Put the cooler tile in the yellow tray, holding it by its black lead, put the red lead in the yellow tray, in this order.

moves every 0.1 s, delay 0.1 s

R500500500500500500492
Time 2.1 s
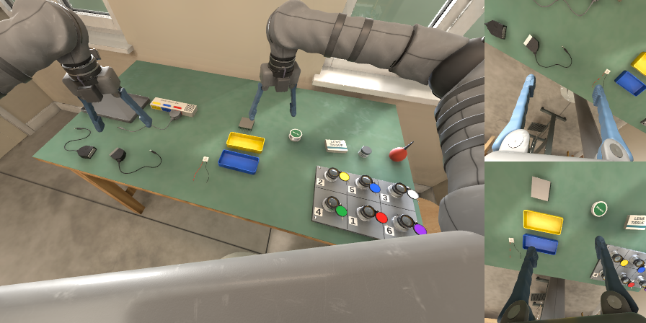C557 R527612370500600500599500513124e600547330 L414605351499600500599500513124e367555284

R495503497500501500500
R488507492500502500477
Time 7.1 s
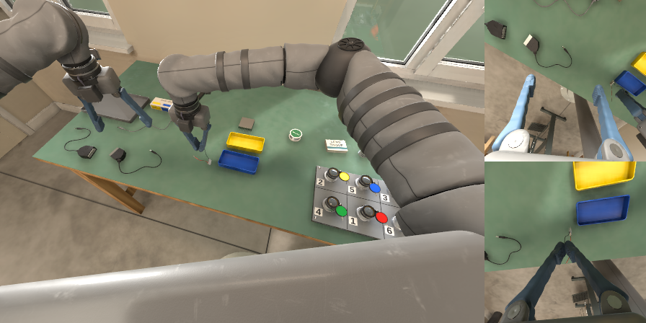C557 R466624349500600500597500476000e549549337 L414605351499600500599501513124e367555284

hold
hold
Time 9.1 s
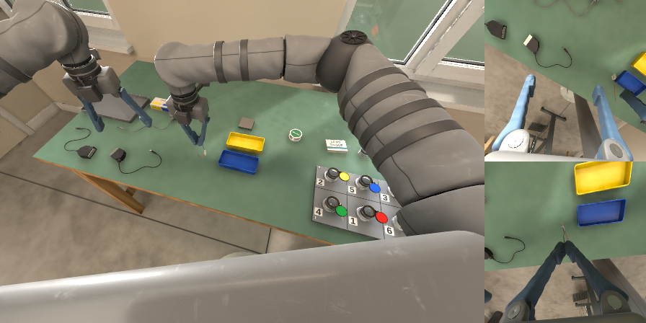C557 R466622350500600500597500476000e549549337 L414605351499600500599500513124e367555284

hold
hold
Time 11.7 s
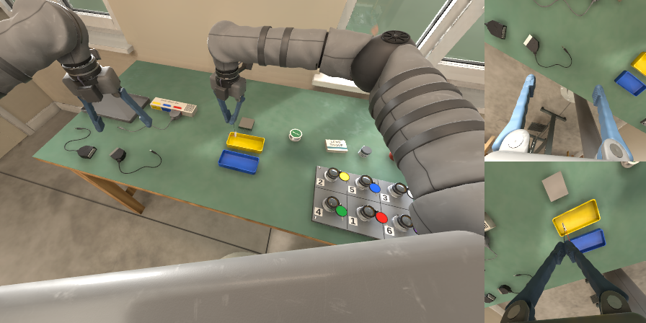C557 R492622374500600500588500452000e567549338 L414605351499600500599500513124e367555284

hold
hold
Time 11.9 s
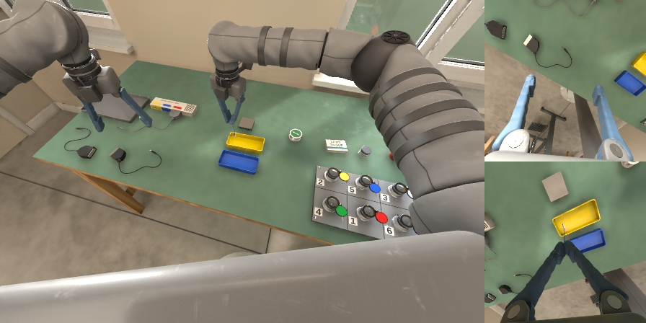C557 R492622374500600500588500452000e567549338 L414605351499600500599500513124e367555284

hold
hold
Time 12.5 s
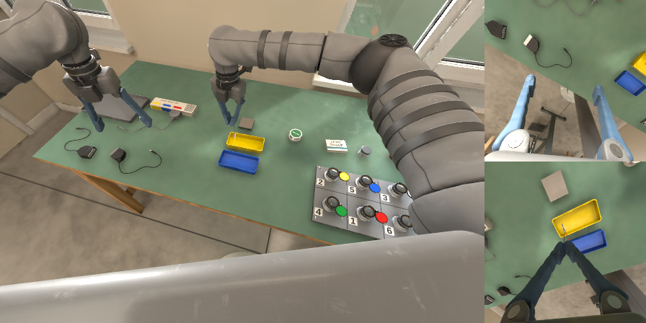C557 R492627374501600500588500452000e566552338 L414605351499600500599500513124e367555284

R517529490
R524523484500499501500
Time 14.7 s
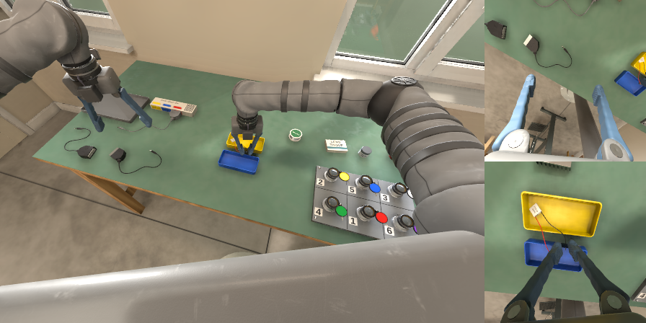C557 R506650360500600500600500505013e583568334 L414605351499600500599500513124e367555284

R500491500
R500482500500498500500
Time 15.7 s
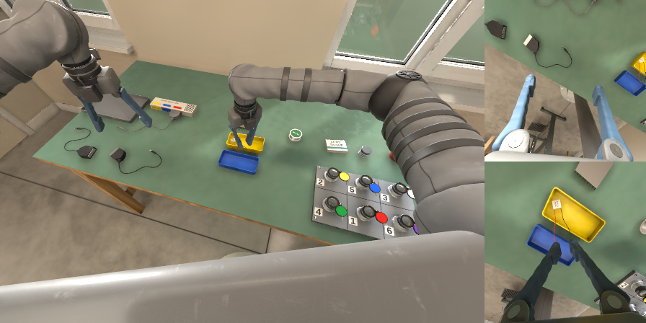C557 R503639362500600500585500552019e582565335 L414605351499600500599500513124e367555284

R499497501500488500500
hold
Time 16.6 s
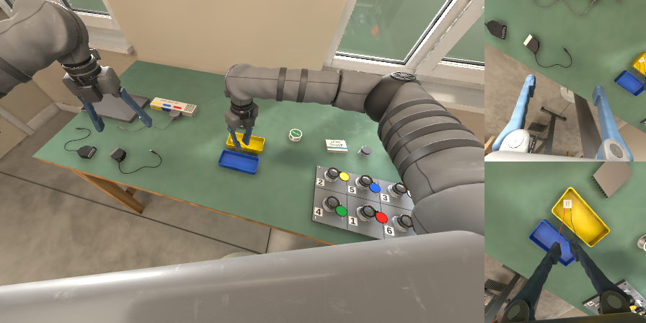C557 R500640360500600500578500563019e579567335 L414605351499600500599500513124e367555284

R494524495
R497523498
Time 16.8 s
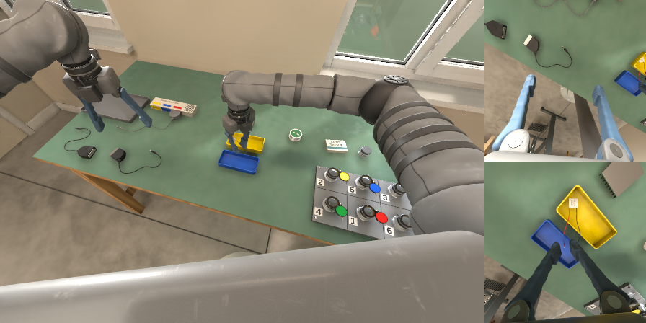C557 R499644359500600500577500564019e578569335 L414605351499600500599501513124e367555284

R499516499
hold
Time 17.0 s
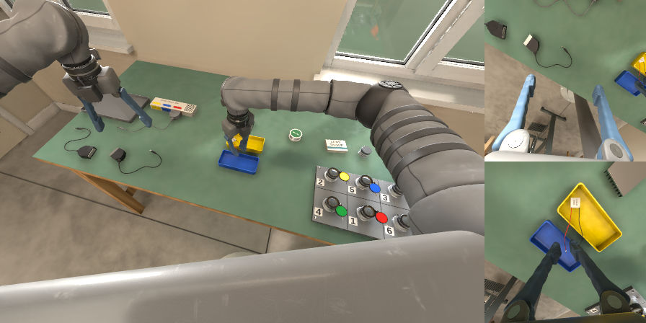C557 R499647359500600500577500564019e578571334 L414605351499600500599501513124e367555284

hold
R500501500500500500481
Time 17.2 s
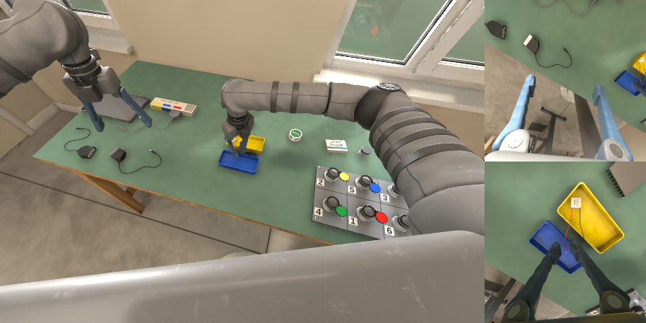C557 R498648359500600500577500564019e578571334 L414605351499600500599500513124e367555284

R500501500
hold
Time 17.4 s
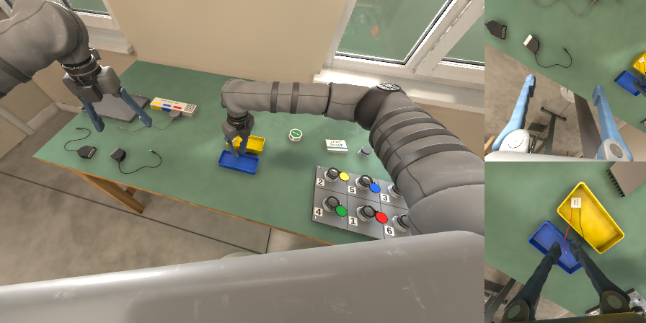C557 R498648359500600500577500564018e578572334 L414605351499600500599500513124e367555284

hold
hold
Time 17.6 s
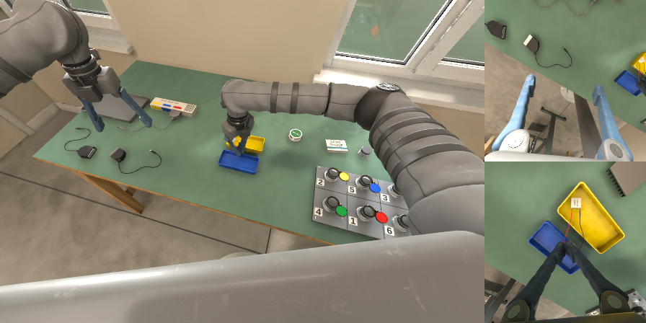C557 R498648359500600500577500564000e578572334 L414605351499600500599500513124e367555284

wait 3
R508500505500495500500
R516500510500490500500
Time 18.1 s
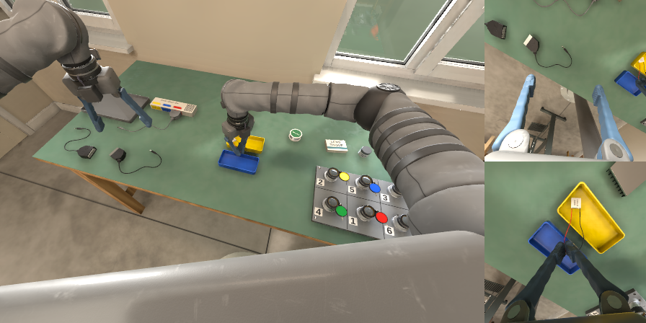C557 R498648359500600500577500564000e578572334 L414605351499600500599500513124e367555284

R526501516500484500500
R530502520500480500500
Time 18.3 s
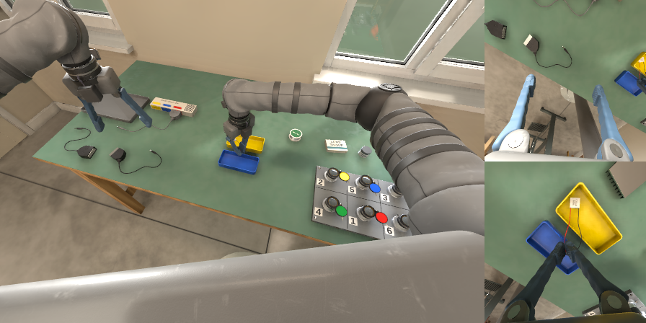C557 R501648360500600500573500568000e581572333 L415605351499600500599500513124e367555284

R533503524500477500500
R532505526500476500500
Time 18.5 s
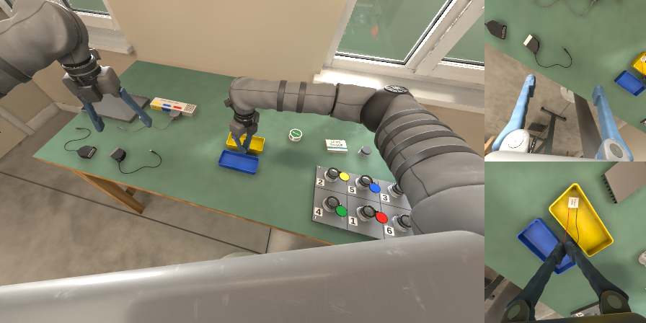C557 R506649364500600500565500576000e584573332 L414605351500600500599500513124e367555284

R529508526501477500500
R524512523501480500500
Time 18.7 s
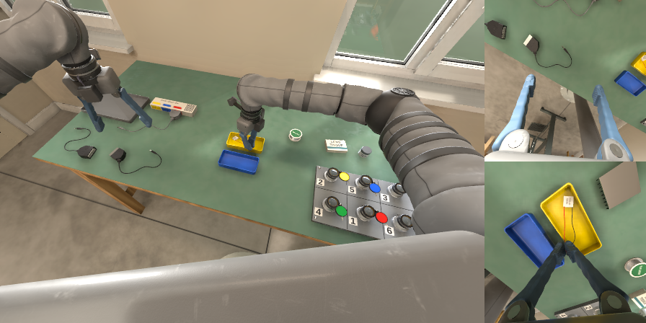C557 R510649367500600500557501582000e585573332 L414605351500600500599500513124e367555284

R516515516501486500500
R508516509
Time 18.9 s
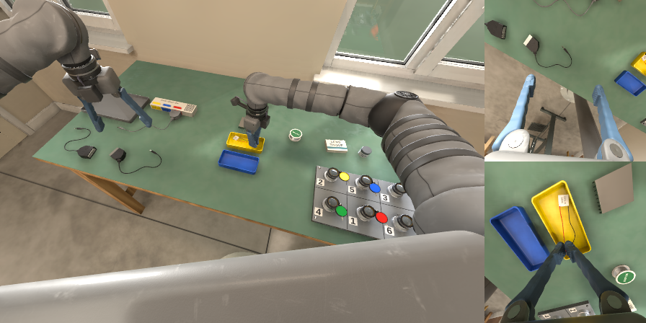C557 R515651372500600500544500590000e587575331 L414605351499600500599500513124e367555284

R503513504
R501507502
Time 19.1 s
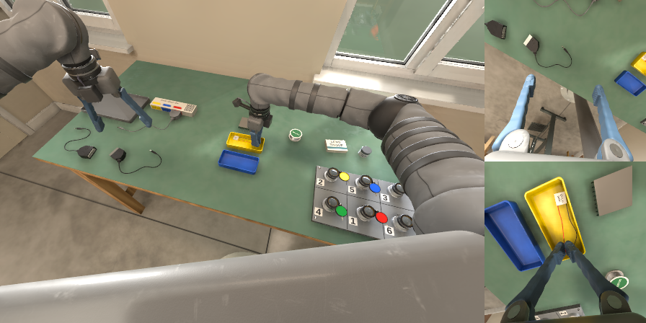C557 R516654373500600500541500591000e587577330 L414605351499600500599500513124e367555284

hold
hold
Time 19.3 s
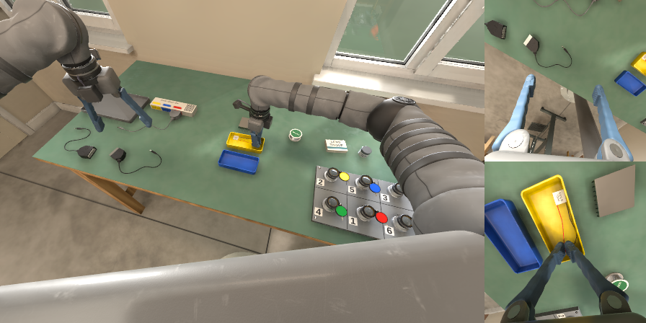C557 R516655373500600500540500592000e587577330 L414605351499600500599500513124e367555284

R500501500
hold
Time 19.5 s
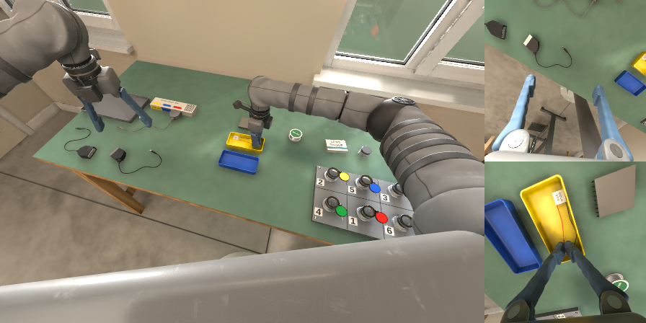C557 R516655373500600500540500592000e587577330 L414605351499600500599500513124e367555284

R500500500500500500513
R500500500
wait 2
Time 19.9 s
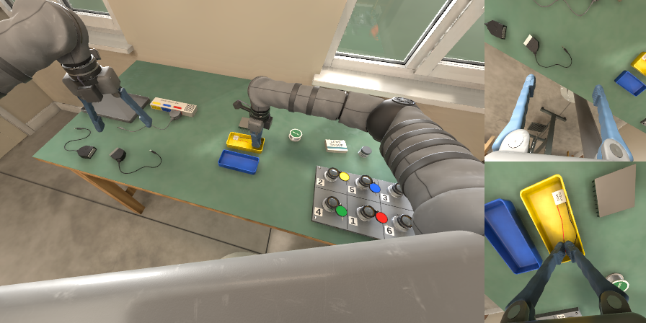C557 R516655373500600500540500592000e587577330 L414605351499600500599500513124e367555284

hold
hold
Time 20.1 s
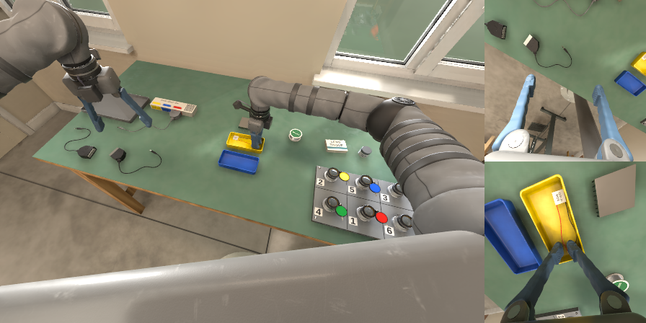C557 R516655373500600500540500592013e587577330 L414605351499600500599500513124e367555284

R500499500
R500492500
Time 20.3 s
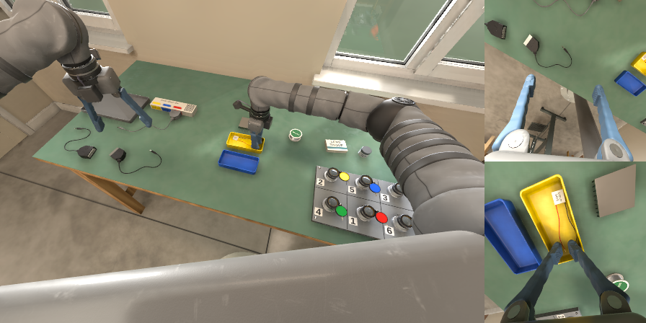C557 R516655373500600500540500592013e587577330 L414605351499600500599500513124e367555284

R500483500500500500506
R500470500
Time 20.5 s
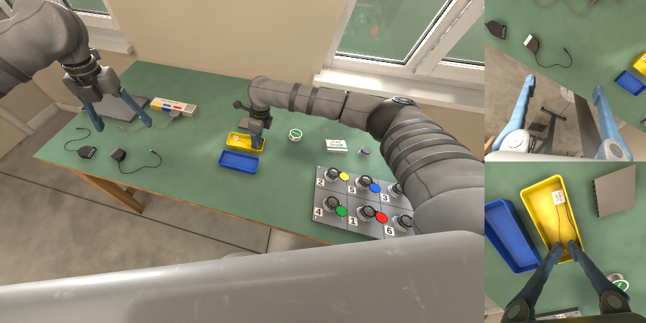C557 R516655373500600500540500592013e587577330 L414605351499600500599500513124e367555284

R500459500500500500521
R500451500
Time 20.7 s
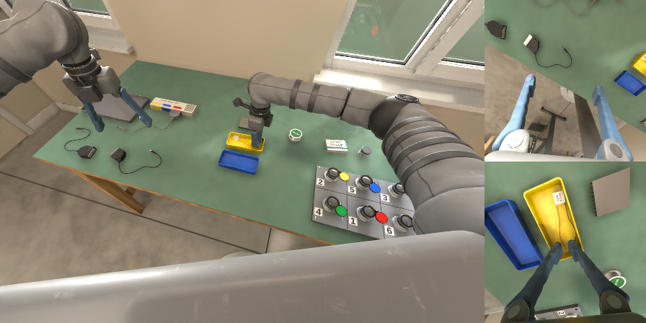C557 R516649373500600501540500592013e588573331 L414605351499600500599500513124e367555284

R500448500499500499527
R500455500
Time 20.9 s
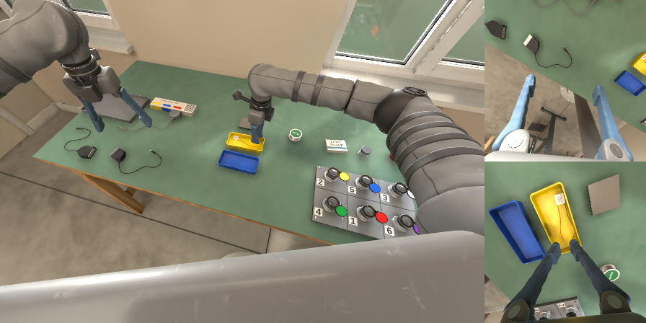C557 R516641373499600501540499591039e589568332 L414605351500600500599500513124e367555284

R500466500
R500480500
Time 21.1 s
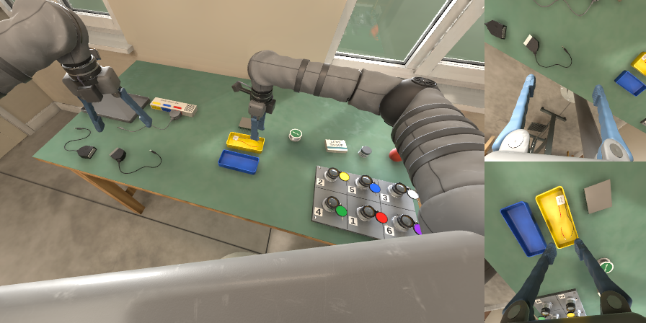C557 R516634373500600500540500591041e589564333 L414605351500600500599500513124e367555284

R500490500
hold
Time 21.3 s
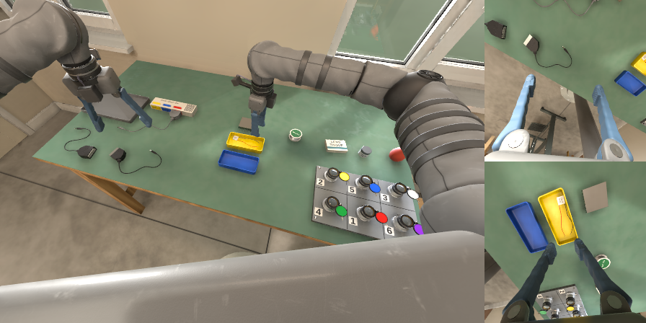C557 R516631373500600500540500592041e589563333 L414605351499600500599500513124e367555284

hold
hold
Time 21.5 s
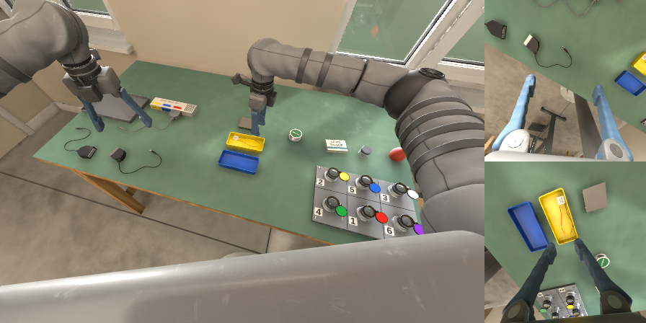C557 R516630373500600500540500592041e589562333 L414605351499600500599500513124e367555284

hold
hold
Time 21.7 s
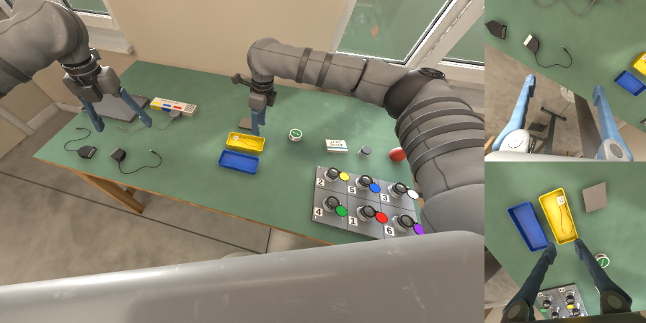C557 R516630373500600500540500592041e589562333 L414605351499600500599500513124e367555284

hold
hold
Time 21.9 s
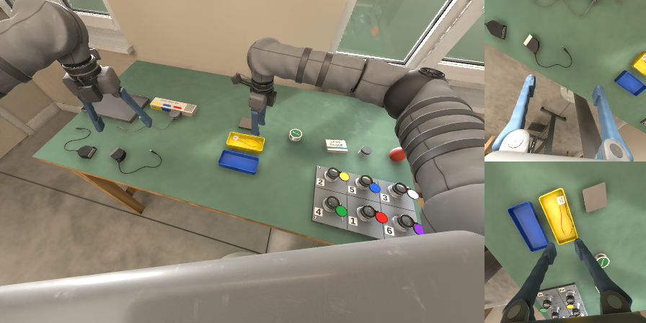C557 R516630373500600500540500592041e589562333 L414605351499600500599500513124e367555284

hold
hold
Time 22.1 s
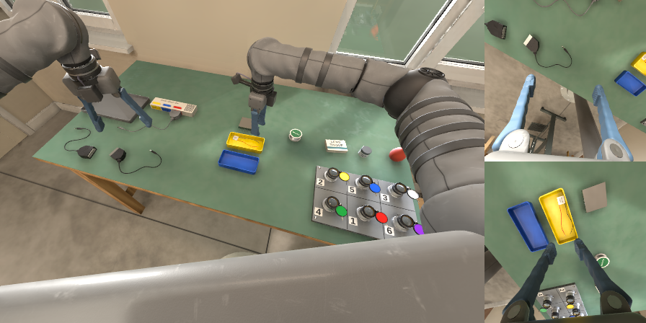C557 R516630373500600500540500592041e589562333 L414605351499600500599500513124e367555284

hold
hold
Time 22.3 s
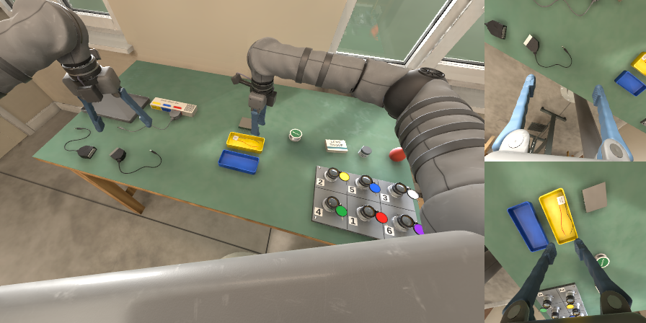C557 R516630373500600500540500592041e589562333 L414605351499600500599500513124e367555284

done
